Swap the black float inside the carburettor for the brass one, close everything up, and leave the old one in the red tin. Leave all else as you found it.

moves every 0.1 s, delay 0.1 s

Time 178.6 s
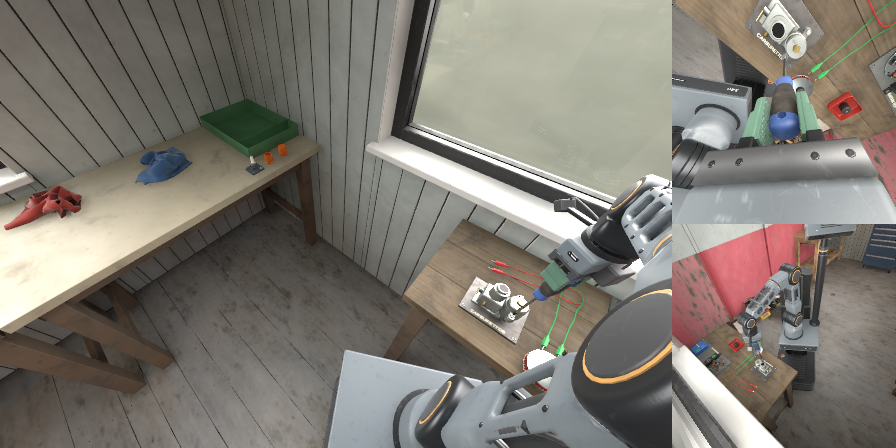C549 R604609309500600501595500530031e544536253 E512549

R499500499500441500500
R499500499500441500500
R499499499500441500500
R499499498500442500500
R500500497499442500500
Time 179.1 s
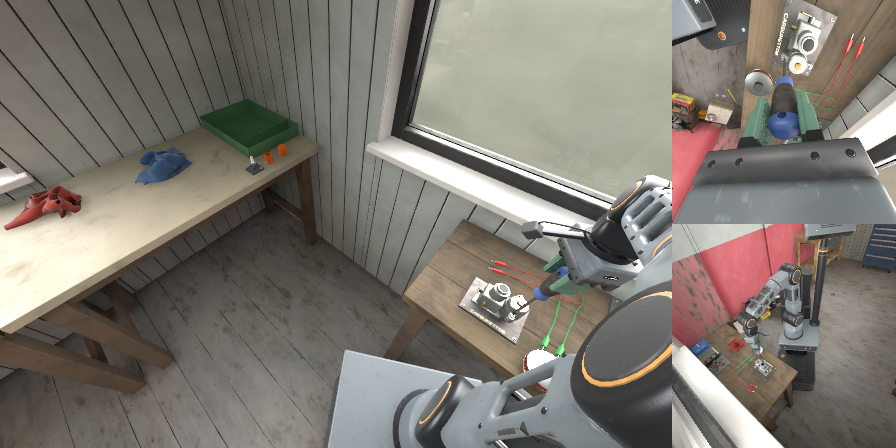C549 R603609309499600500514500599031e544536253 E512549

R500500498499441500500
R501500499500441500500
R501500499500441500500
R502500498500441500500
R502500499500441500500
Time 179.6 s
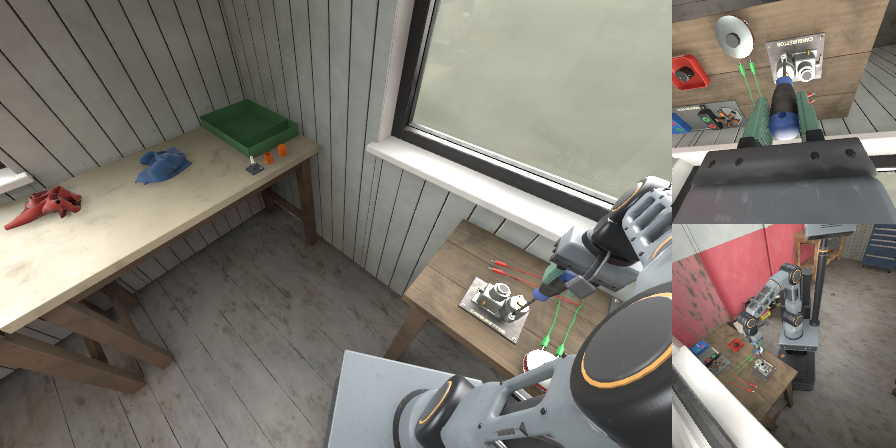C549 R603609308500600499417500556031e544536252 E512549

R502500500500441500500
R502499500500441500500
R502499500500441500500
R502500500500441500500
R501500501500441500500
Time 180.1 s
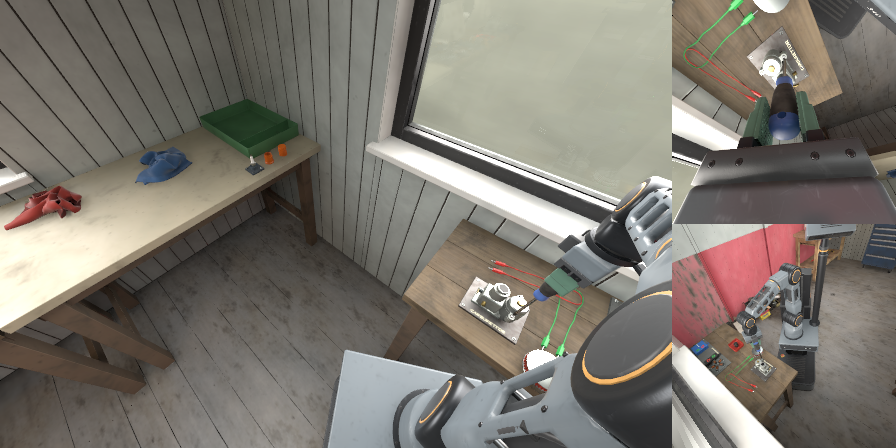C549 R605609308500600499413500450031e544536253 E512549

R501500502500441500500
R501500502500441499500
R501501502500445500500
R500505501500466500500
R500509500500487500500
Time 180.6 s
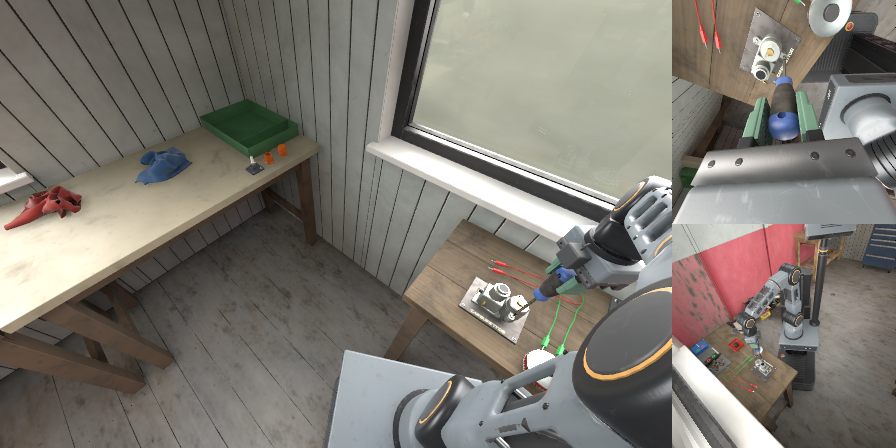C549 R605610308500600500500500400031e545536253 E512549

hold
R500504500
R500504500
hold
R500504500500505500500
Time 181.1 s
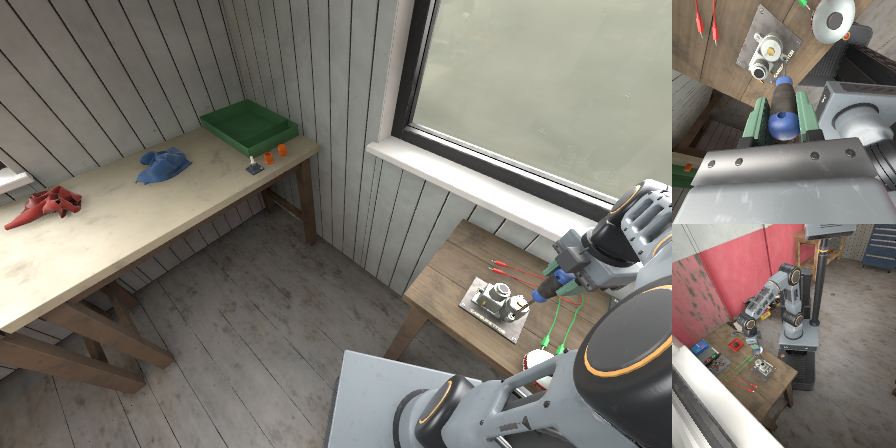C549 R605611309501600500506500400031e545536254 E512549

R500504499500526500500
R500504498500548500500
R499504498501558500500
R499504498500560500500
R498504499500560501500
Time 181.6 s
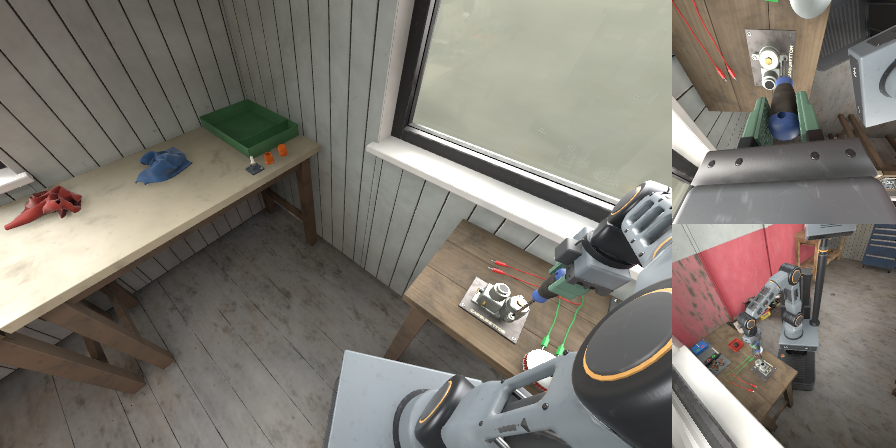C549 R605611308501600500440501420031e544536253 E512549

R498504499500560501500
R498504500500561501500
R498504500500560501500
R498504501500560501500
R497504501501561500500
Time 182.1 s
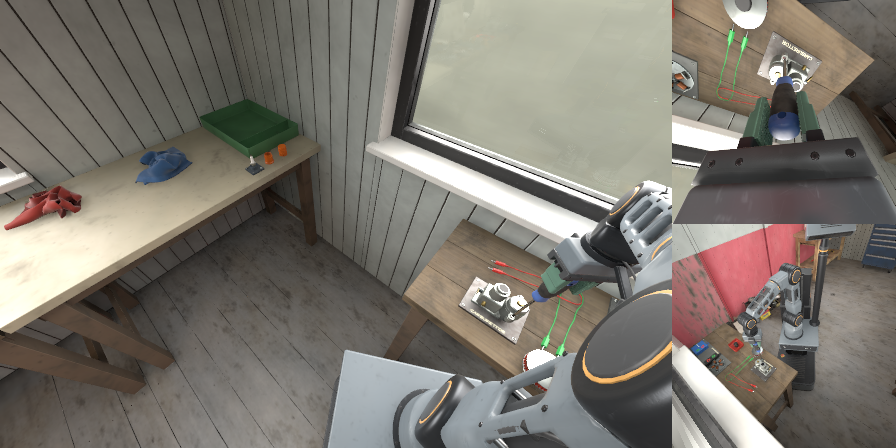C549 R604611308500600499402501520031e544536253 E512549

R498504501501560500500
R499504502501560501500
R499504502501560501500
R499504502501560501500
R499504502501560500500
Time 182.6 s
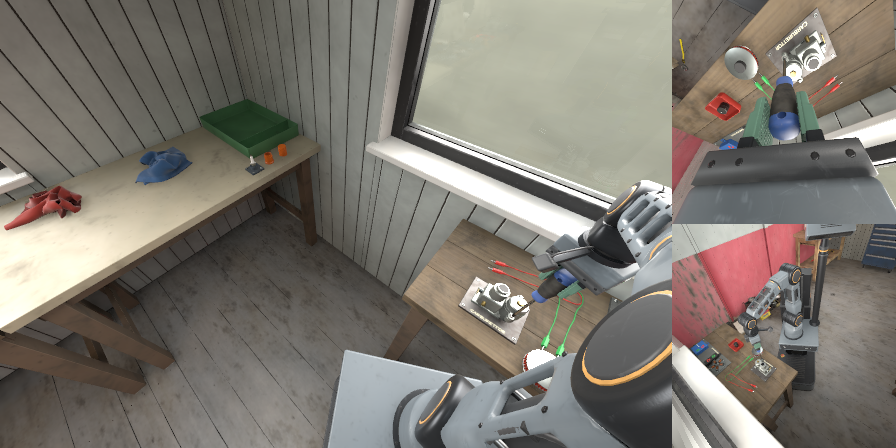C549 R603611308500600500475500597031e544536253 E512549

R500504503501560501500
R501504503501560501500
R501504502501561500500
R501504502501561500500
R501504502501560500500
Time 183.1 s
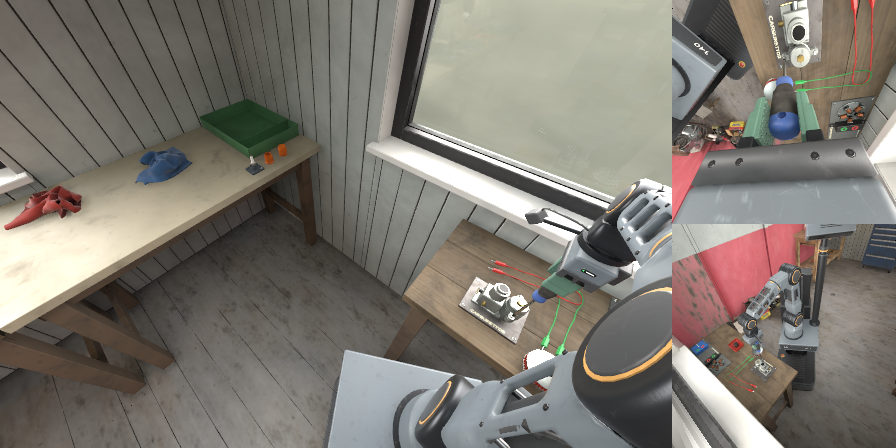C549 R604611309500600500577500564031e545536253 E512549

R502504501501560500500
R502504501501556500500
R501499501501536500500
R500495501500509500500
R499494500500478500500
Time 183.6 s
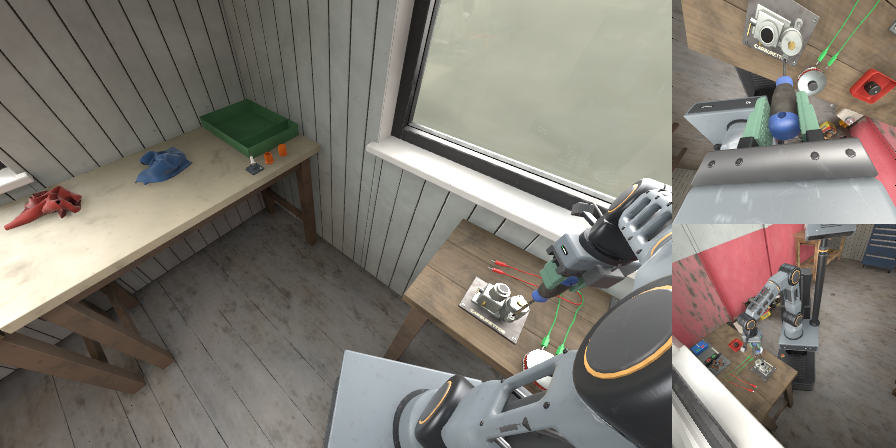C549 R604611309500600500599500484031e545536254 E512549

R499497500500453500500
R499499500500443500500
R498500499500441500500
R498500498500441500500
R499500499500441500500
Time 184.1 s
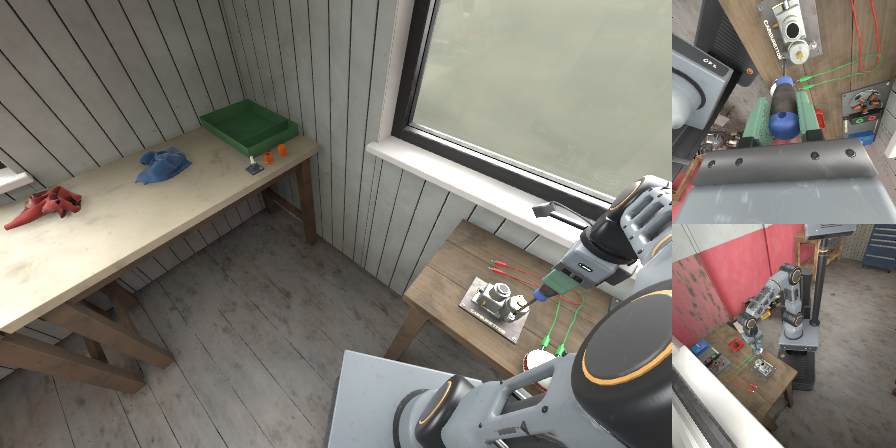C549 R603610309500600500573500568031e544536253 E512549

R499500499500441500500
R499500498499441500500
R500499498499441500500
R501499498500441500500
R501500498500440500500
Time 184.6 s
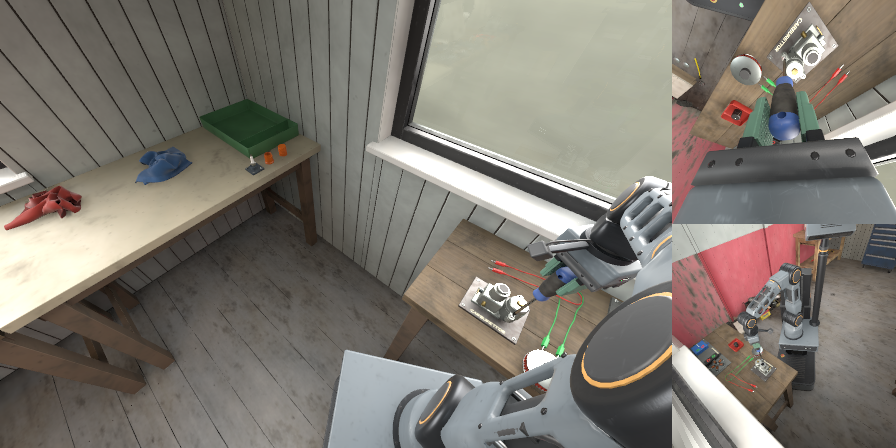C549 R603609308500600500471500596031e544536253 E512549

R501500498500441500500
R502500499500441500500
R502500499500441500500
R502500500500441500500
R502499500500441500500
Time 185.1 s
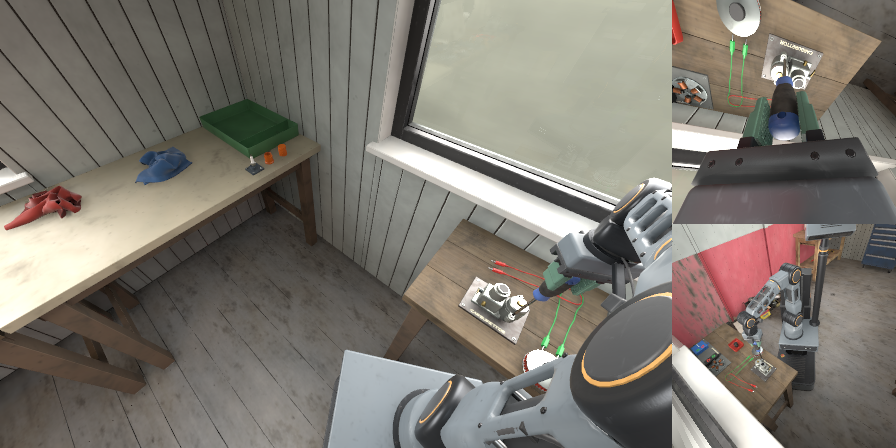C549 R604610307500600500401500514031e544536253 E512549

R502499500500441499500
R501500501500441499500
R501500501500441500500
R502500502500441500500
R501500502500441500500
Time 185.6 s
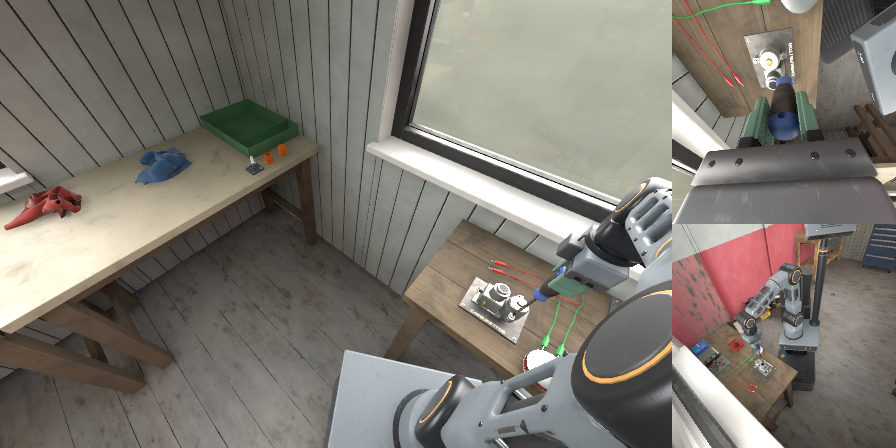C549 R605609308500600500444500417031e544536253 E512549

R500501502500445500500
R500505501500466500500
R500509500500488500500
R500507499
hold
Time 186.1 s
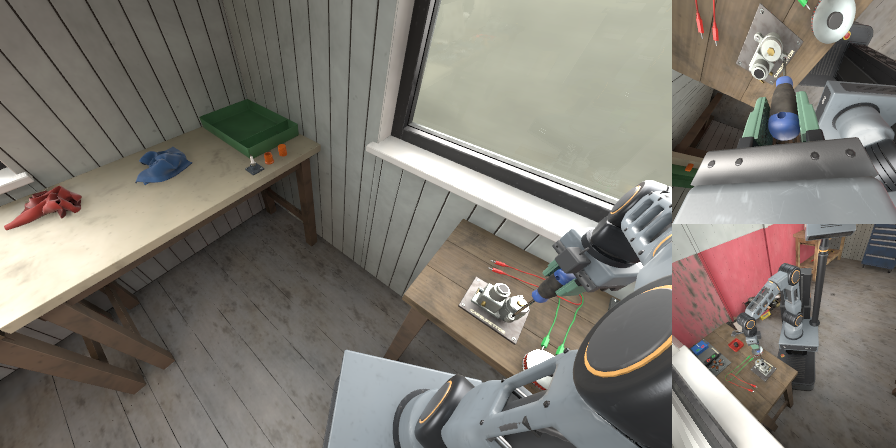C549 R605611309501600500505500400031e545536254 E512549

hold
hold
R499504500500525500500
R499504499500550500500
R499504498500559500500
R499504498500561501500
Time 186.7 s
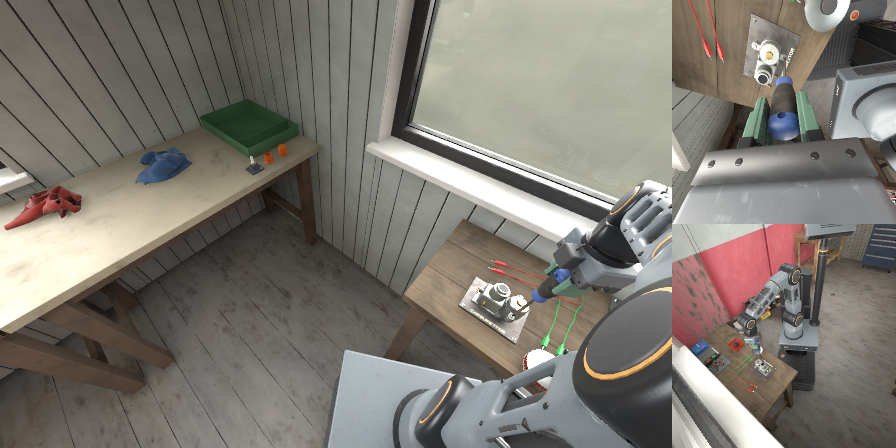C549 R605611308501600500470500405031e545536253 E512549

R499504499500560501500
R498504499500560501500
R498504500500560501500
R498504500500560501500
R498504501500560501500
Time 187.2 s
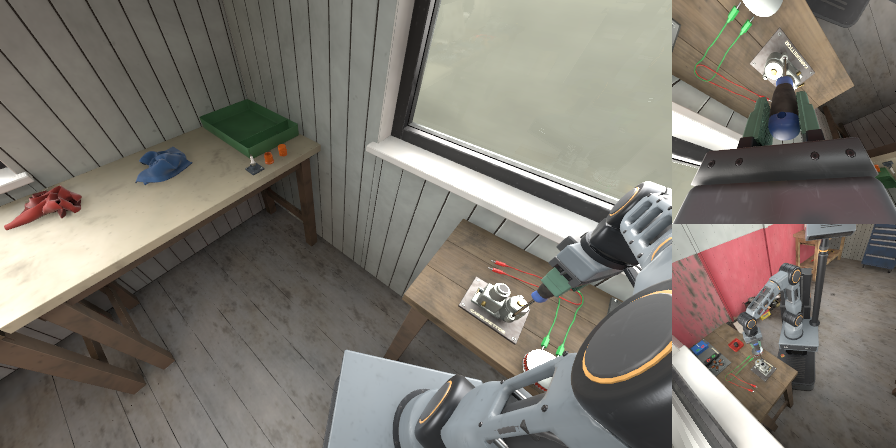C549 R604611308501600499401501486031e544536253 E512549

R497504501501560501500
R498504501501561500500
R498504502501561501500
R499504502501560501500
R499504502501560501500
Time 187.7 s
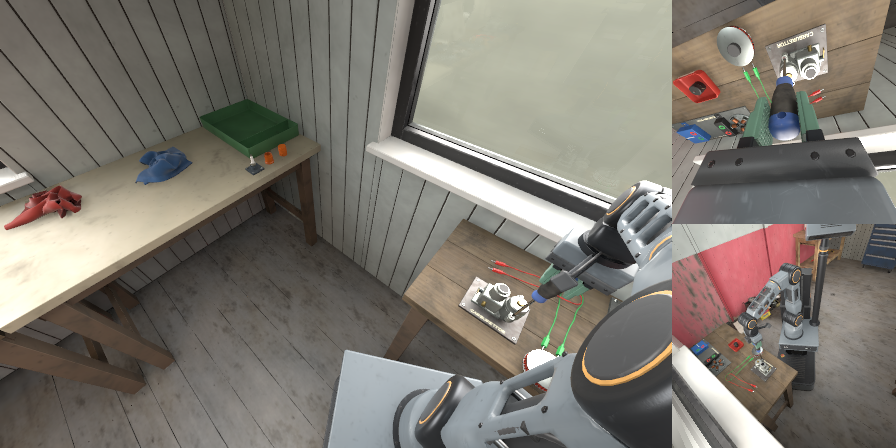C549 R604611308500600499445501583031e544536253 E512549

R499504503501560500500
R500504503501560500500
R501504502501560501500
R501504502501560500500
R501504502501561500500
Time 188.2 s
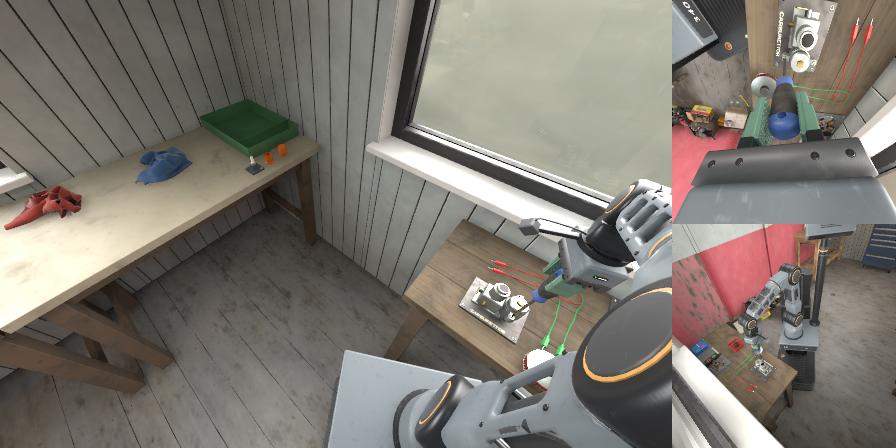C549 R604611309500600500551501586031e545536253 E512549

R501504502501560500500
R502504501501560500500
R502504501501556500500
R501499500501535500500
R500495500500509500500
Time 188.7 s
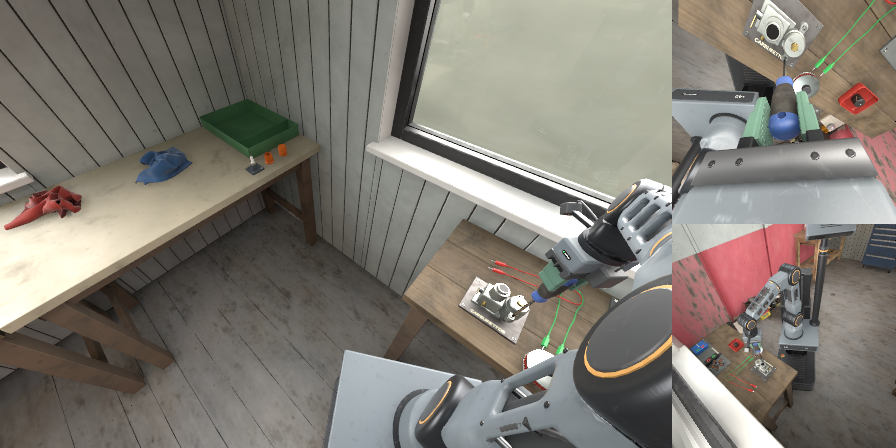C549 R604611309500600500600500493031e545536254 E512549

R499494500500478500500
R499497500500453500500
R499499500500443500500
R498500500500441500500
R498500499500441500500
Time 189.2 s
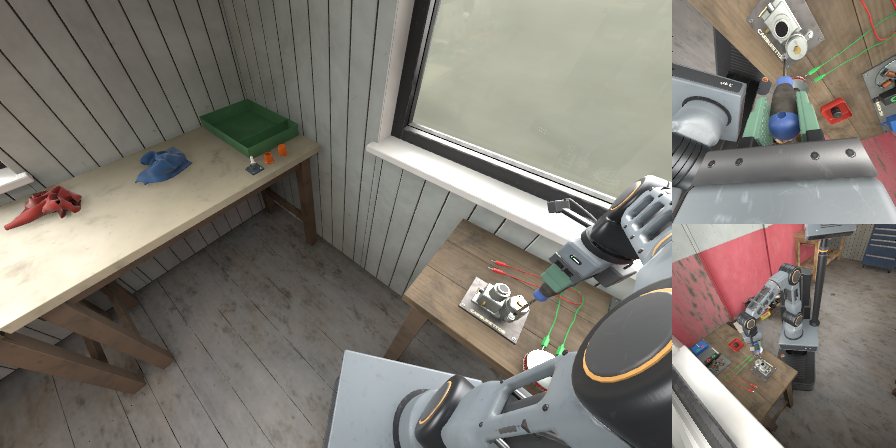C549 R604610309500600500591500540031e544536253 E512549

R499500499500441500500
R499499498500441500500
R499499498500441500500
R500500498500441500500
R501500498499441500500
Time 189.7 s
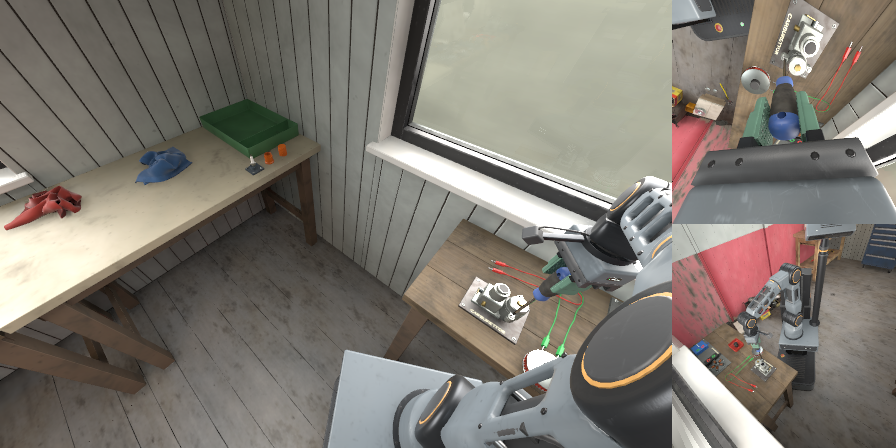C549 R603610308499600500504500600031e544536253 E512549

R501500498499441500500
R501500499500440500500
R501500499500441500500
R502500499500441500500
R502499499500441500500
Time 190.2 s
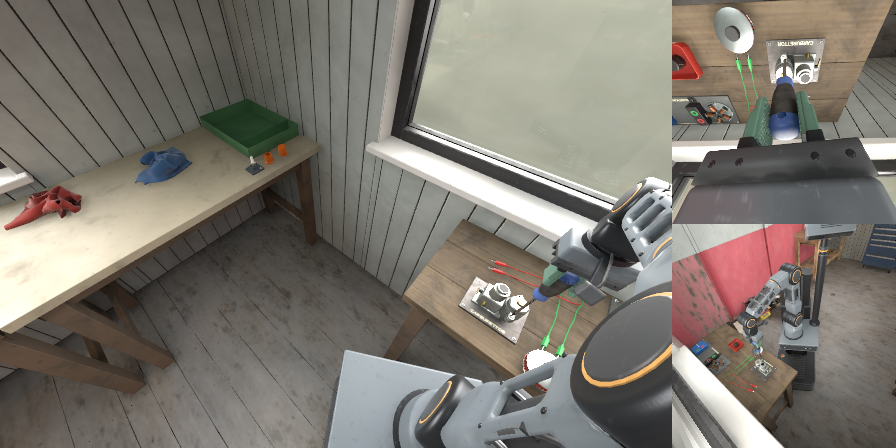C549 R604610308500600499412500547031e544536253 E512549

R502499500500441500500
R502500501500441500500
R502500501500441500500
R502500501500441500500
R501500501500440500500
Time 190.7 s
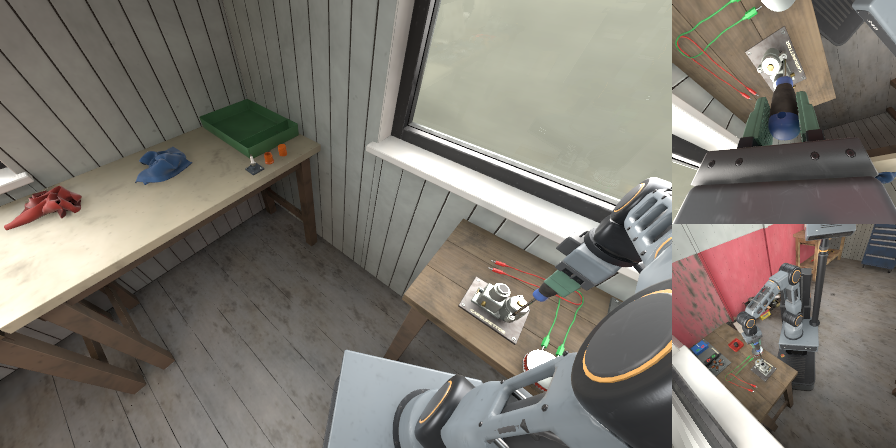C549 R605610308500600499419500441031e544536253 E512549

R501500502500441500500
R500501502500445500500
R500505501500466500500
R500509500501488500500
R500507500
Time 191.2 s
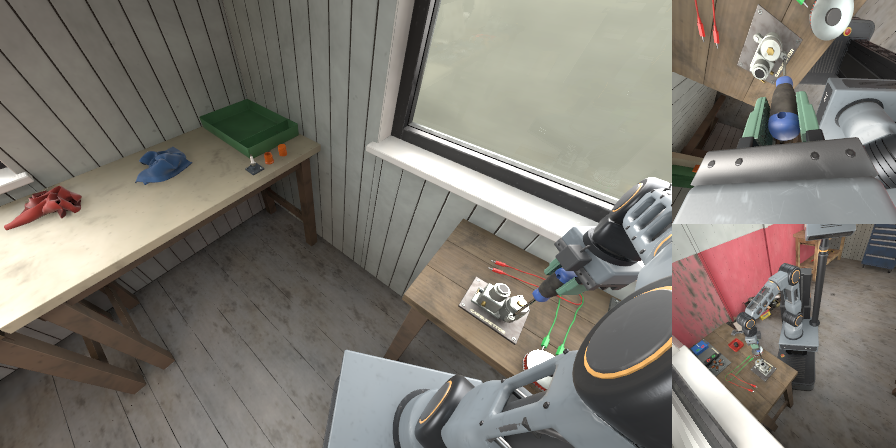C549 R605611308500600500503500400031e545536254 E512549

hold
hold
R500504499500525500500
R500504498500550500500
R499504498500560500500
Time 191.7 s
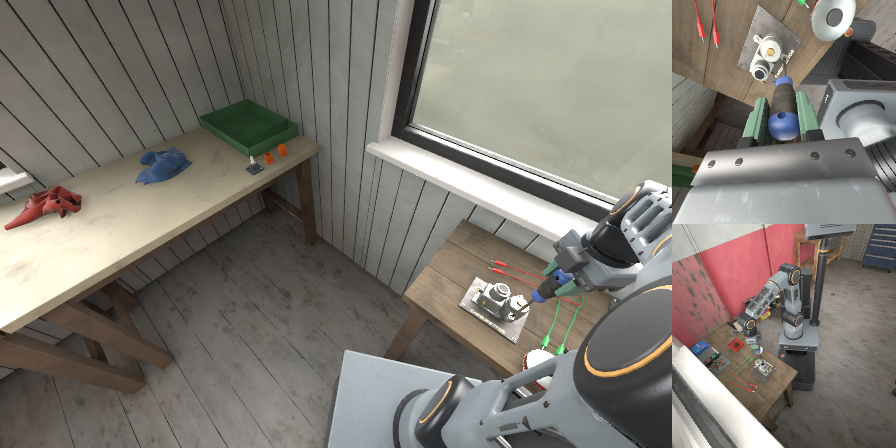C549 R605611308501600500491500400031e545536254 E512549

R499504499500561500500
R498504499500560501500
R498504499500560501500
R498504500500561501500
R497504500500560501500
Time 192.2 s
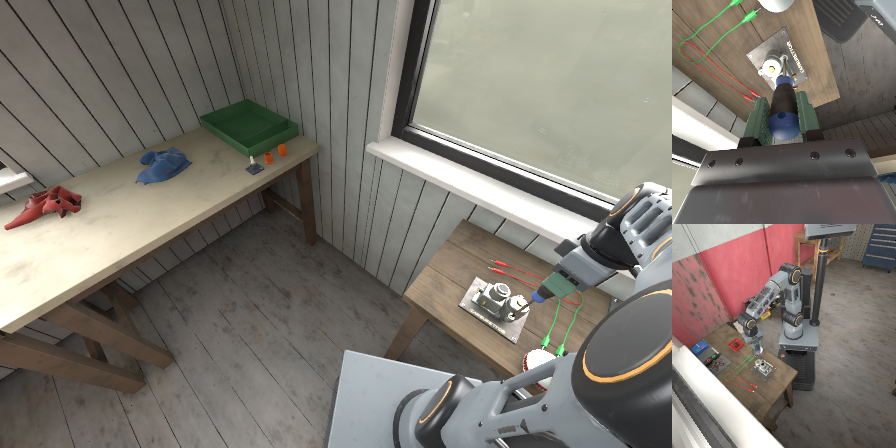C549 R605611308501600500407501464031e544536253 E512549

R497504500500560501500
R498504501501560501500
R498504501501561501500
R498504502501560501500
R498504502501560501500
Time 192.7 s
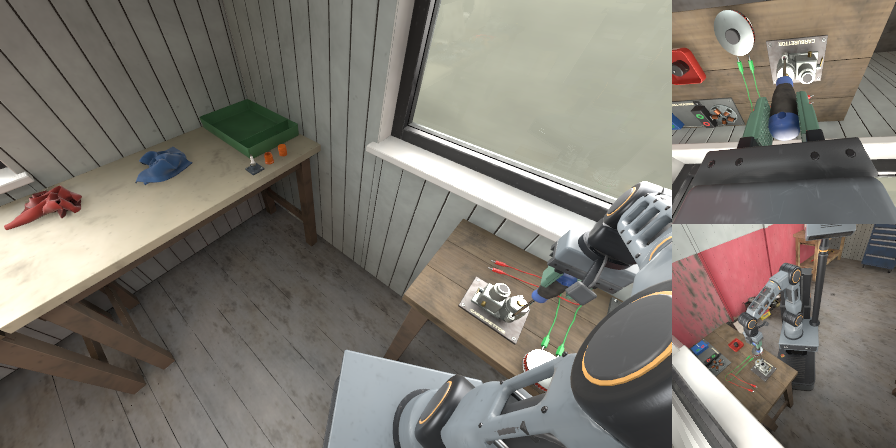C549 R604611308501600499428501569031e544536253 E512549

R499504502501560501500
R499504503501560501500
R500504503501560501500
R500504503501560501500
R501504502501560500500
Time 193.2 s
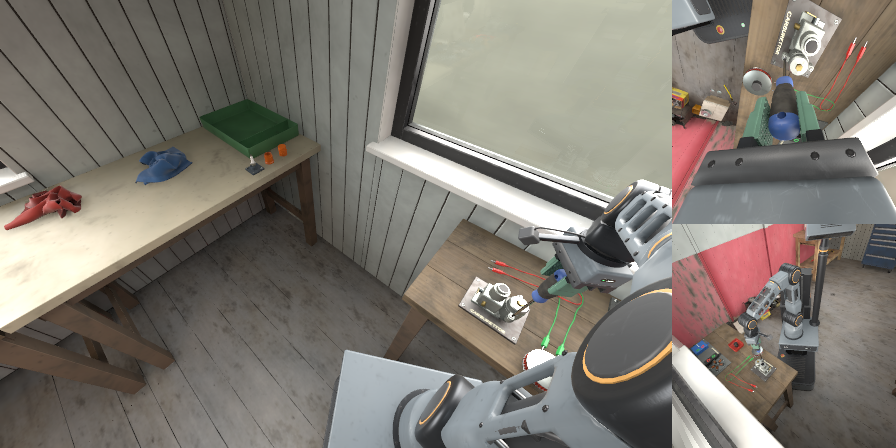C549 R603611309500600499530501595031e544536253 E512549

R501504502501561500500
R501504502501561500500
R502504501501560500500
R502503501501556500500
R501499501501536500500
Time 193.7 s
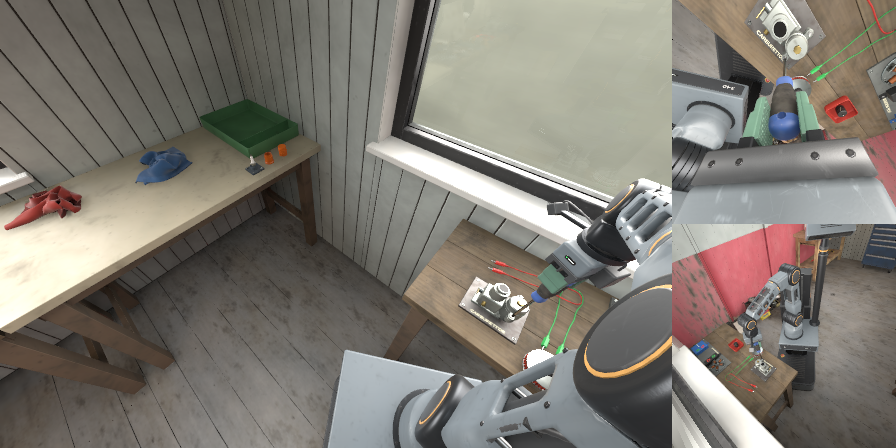C549 R604611309500600500599500514031e545536254 E512549

R500494501501509500500
R499494500501478500500
R498497499500453500500
R499500500500443500500
R499500500500442500500
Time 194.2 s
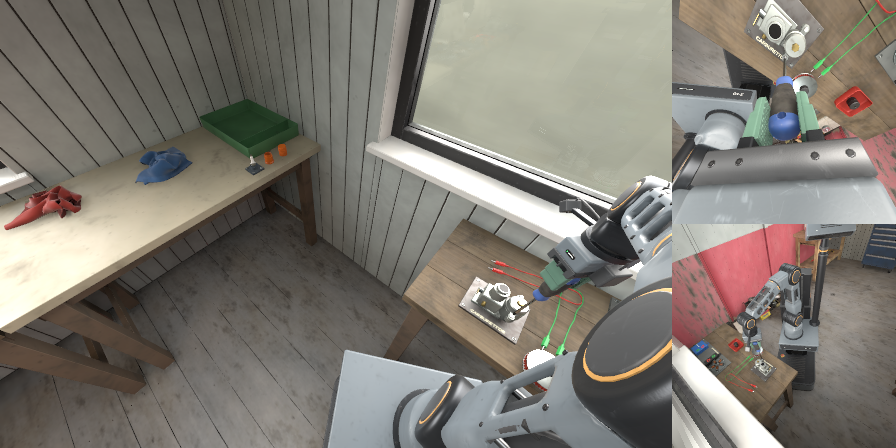C549 R604610309500600501598500519031e544536253 E512549

R498500499500441500500
R498500498500441500500
R499500498500441500500
R500499498500441500500
R500499498500441499500
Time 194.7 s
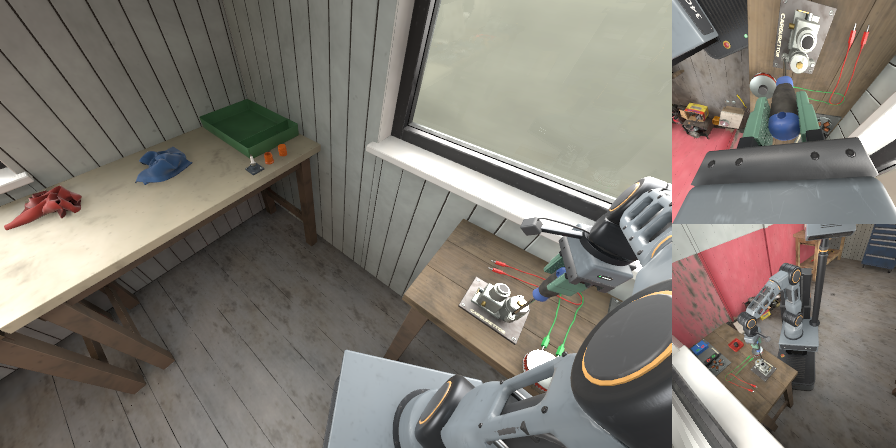C549 R603610309499600500526500597031e544536253 E512549

R500500498500441499500
R501500499499441500500
R502500499499442500500
R502500499500441500500
R501499499500441500500
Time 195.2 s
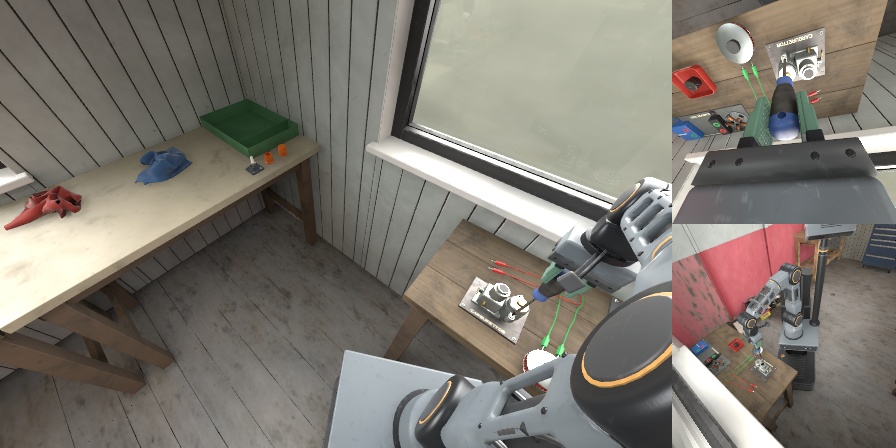C549 R603610308500600499424500565031e544536253 E512549

R502499499500441500500
R502500500500441500500
R502500500500441500500
R502500501500441500500
R502500501500441500500
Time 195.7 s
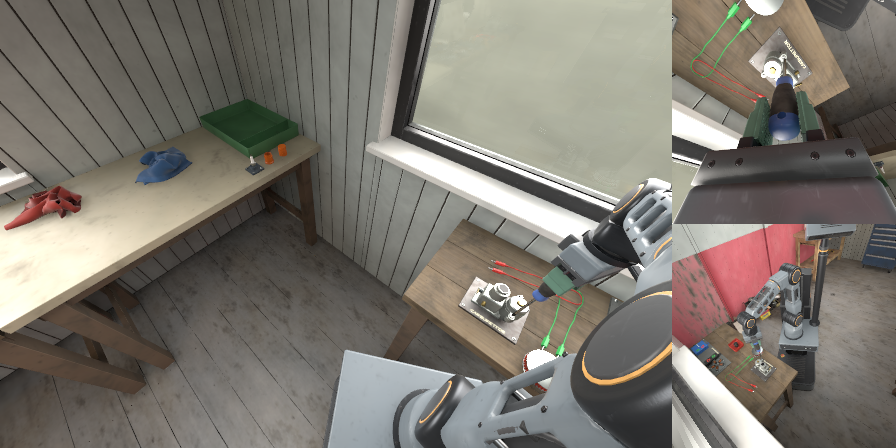C549 R604610308500600500408500460031e544536253 E512549

R501500501500441500500
R501500502500440500500
R500501502500445500500
R500505501500466500500
R500509500
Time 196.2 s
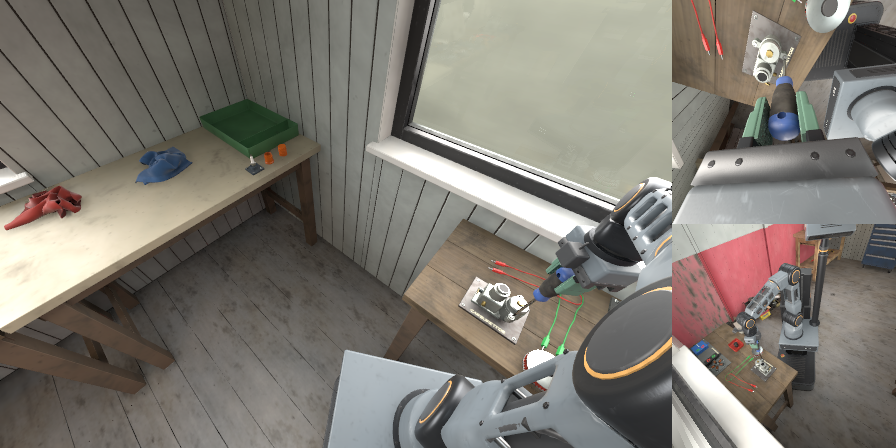C549 R605610308500600500494500400031e545536253 E512549

R500507500500498500500
hold
hold
R500504499500526500500
R500504498500551500500
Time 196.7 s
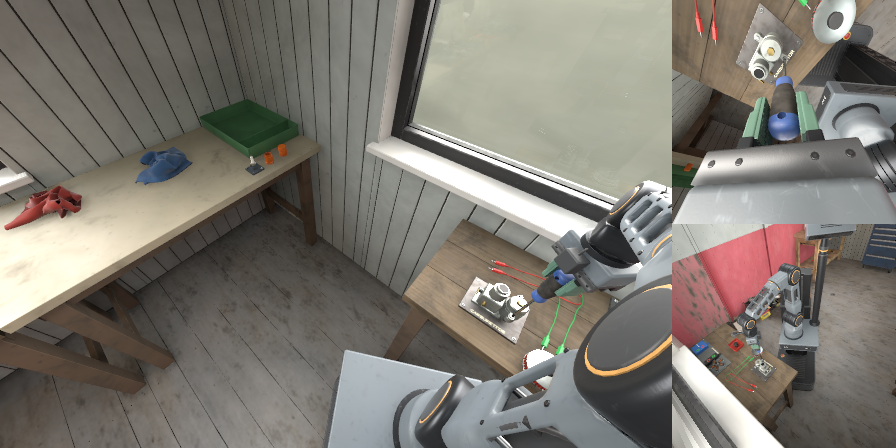C549 R605611309500600500506500400031e545536254 E512549

R499504498500559500500
R499504499500560500500
R498504499500561500500
R498504499500560501500
R498504499500559501500
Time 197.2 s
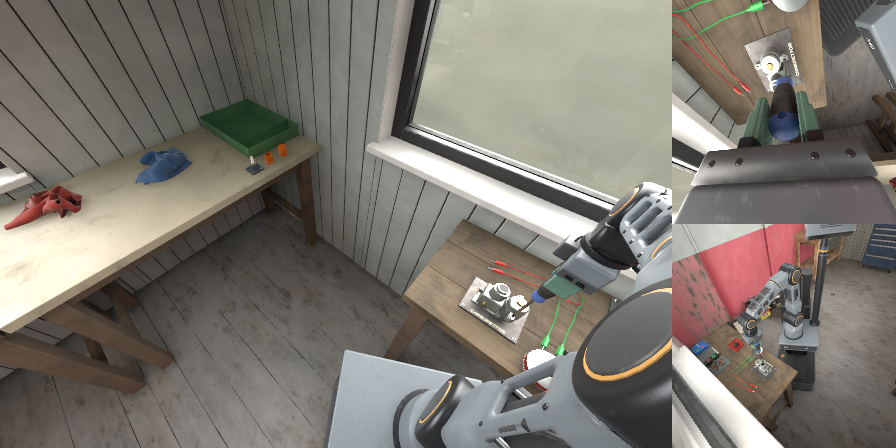C549 R605611308501600500416501445031e544536253 E512549

R498504500500560501500
R498504500500560501500
R498504501500560501500
R498504501501560501500
R498504502501561501500
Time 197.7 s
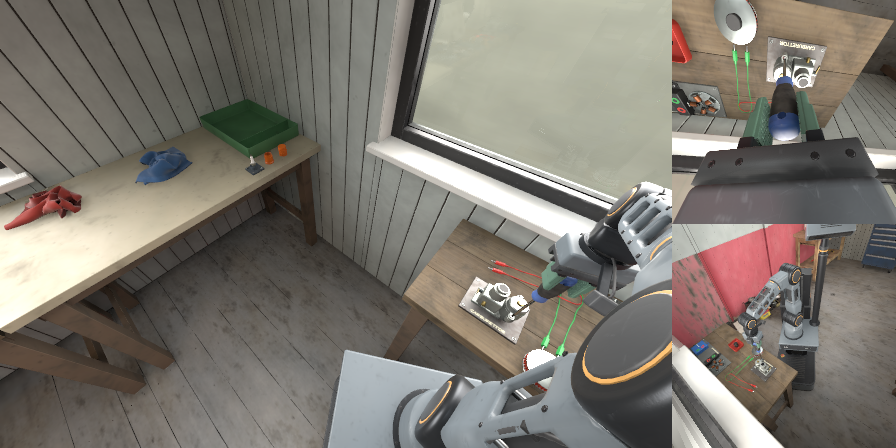C549 R604611308501600499414501551031e544536253 E512549

R498503502501560501500
R498503502501560501500
R499503502501560501500
R500503503501558501500
R500503502501545501500
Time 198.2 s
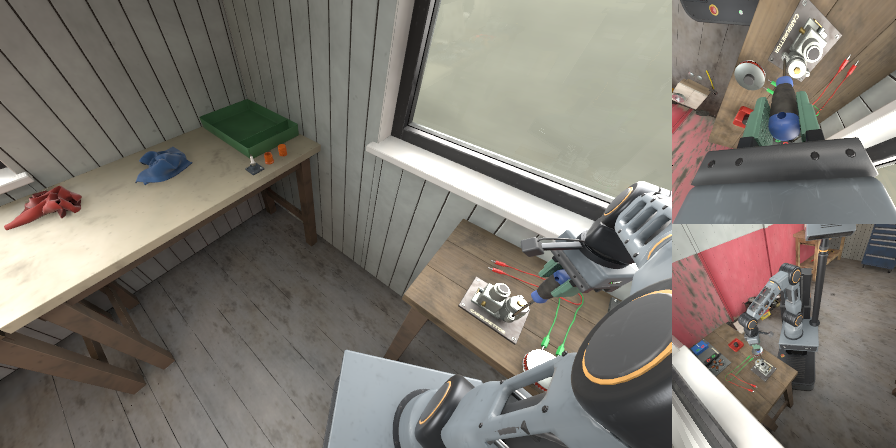C549 R603612308500600499508500600031e544536253 E512549

R500503502501530501500
R500500500500494500500
hold
hold
hold
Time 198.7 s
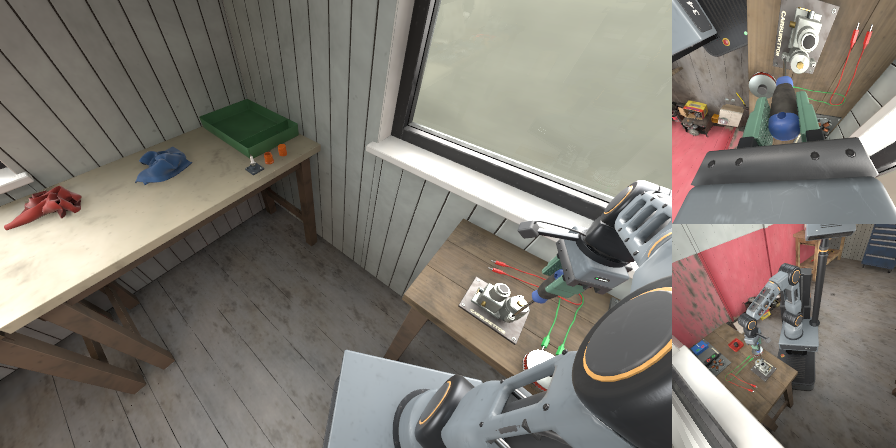C549 R603612309500600499535501594031e544536253 E512549

hold
R500494500
R500488500500497500500
R500485500500480500500
R500487500500461500500
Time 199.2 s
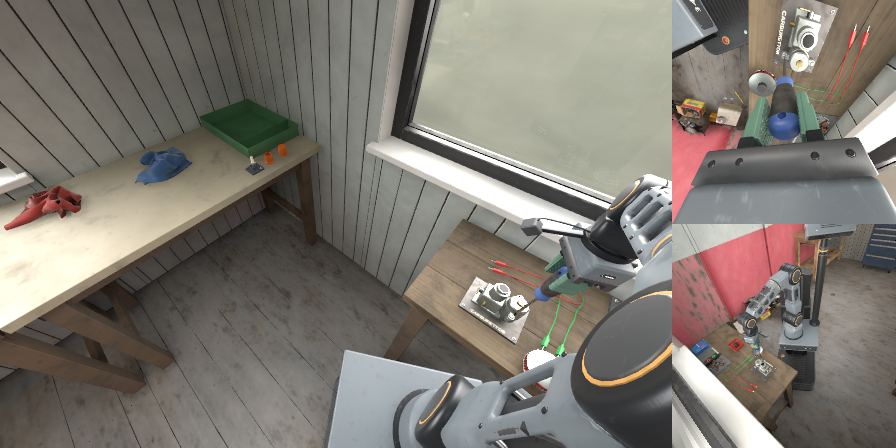C549 R603608309500600499530501595031e544536253 E512549

R502488500500451500500
R504489501500448500500
R506493505500448500500
R508497507500447500500
R509499508500447499500
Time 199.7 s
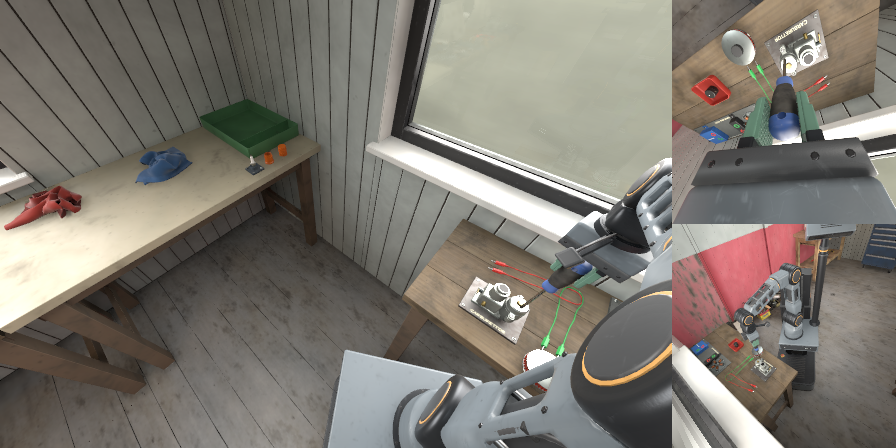C549 R605603310500600500440500580031e544536253 E512549

R509499508500448499500
R509499509500447500500
R510500509499447500500
R510500509500447499500
R510500509500447500500
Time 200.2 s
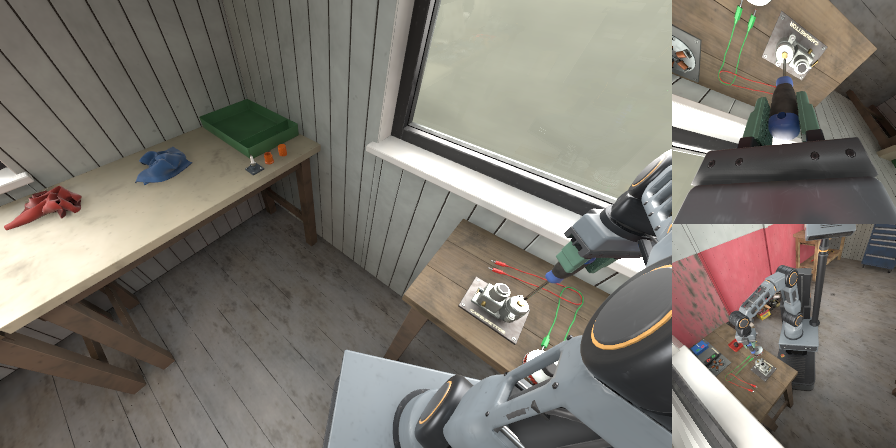C549 R611603315501600500400501493031e549537257 E512549

R510500510500447500500
R509501510500447500500
R508502510500447500500
R508504509500447500500
R505508506500447500500
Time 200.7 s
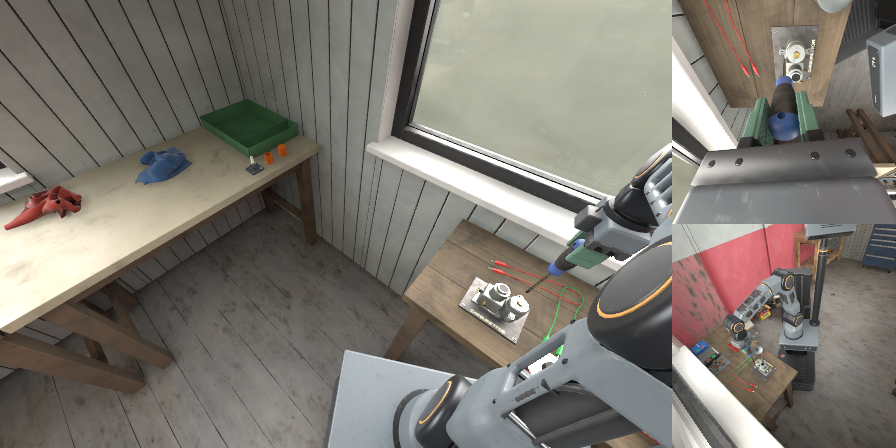C549 R616604320500600500453500412031e554538262 E512549

R501509503501450500500
R500506501501469500500
R500502500500489499500
hold
R500499500500500500500
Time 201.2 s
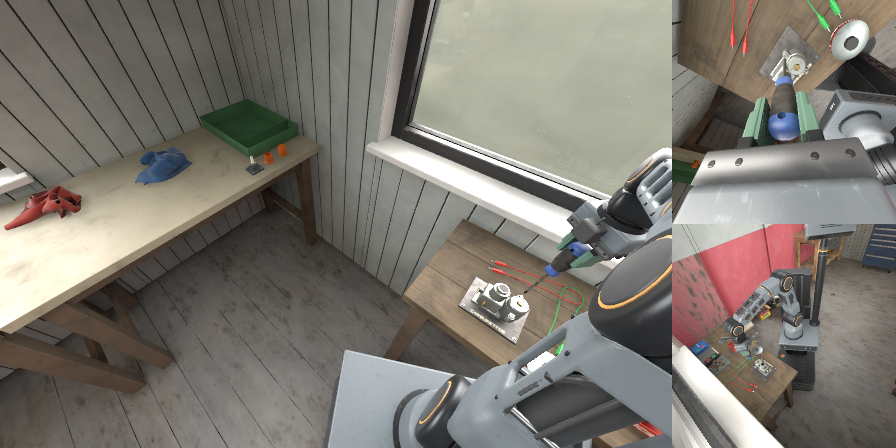C549 R616607321500600501509501400031e556539264 E512549

hold
R500500500
hold
R500503499
R501506498
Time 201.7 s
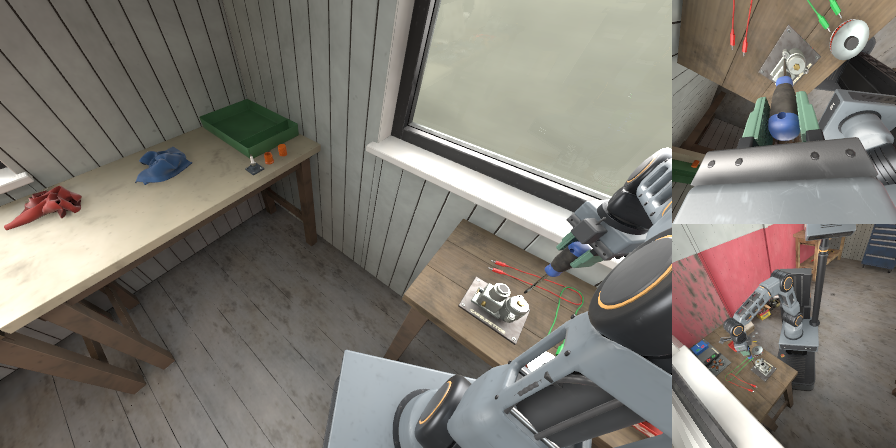C549 R616607321500600501509501400031e556539264 E512549

R501508498
R500508499
R500507500
R500506500
hold
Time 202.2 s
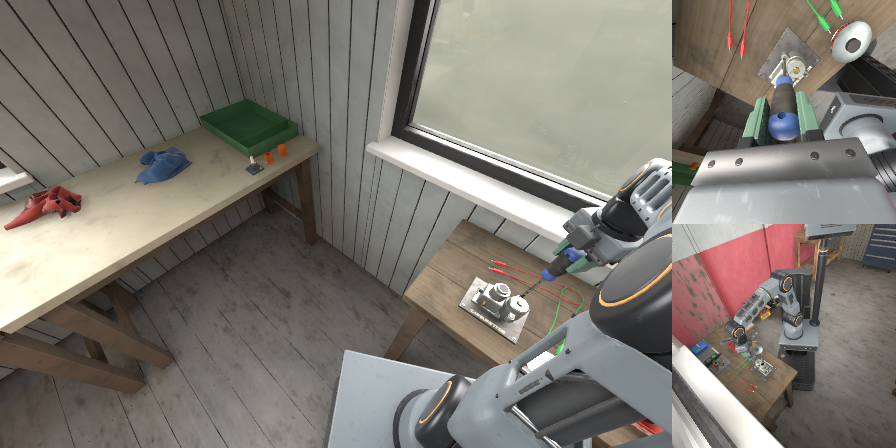C549 R617611321500600501509501400031e557539265 E512549

hold
R500504500
hold
R500504500500504500500
R500504499500525500500
R499505499500547500500
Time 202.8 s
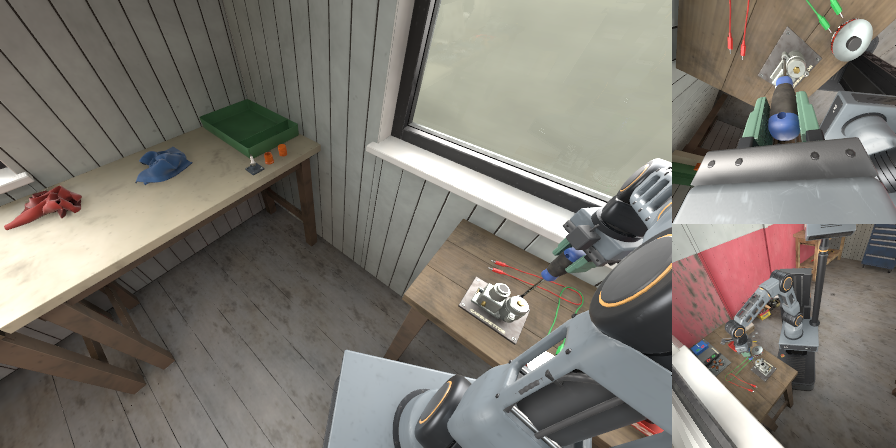C549 R617611321500600501502501400031e557539265 E512549

R499505499500557501500
R498505499500559501500
R498505499500559501500
R498505499500560500500
R498505500500560501500
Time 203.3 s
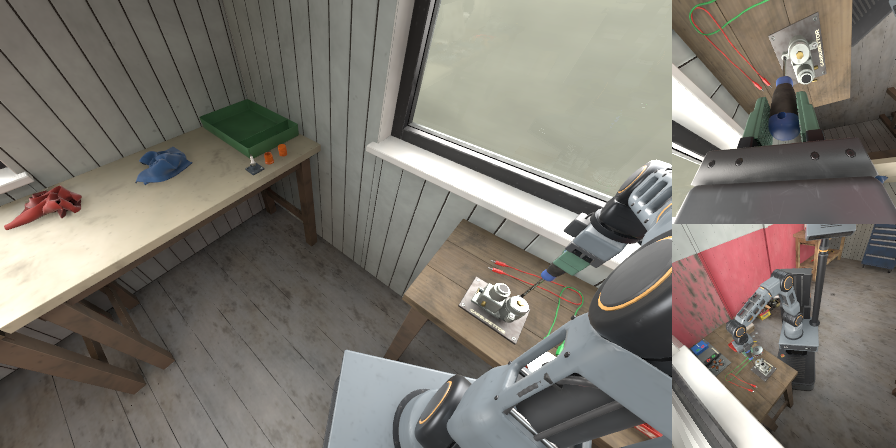C549 R616611320501600501413501450031e556538264 E512549

R498505501500560501500
R498505501500559501500
R498505501500559500500
R498505502500559500500
R499505502500559501500
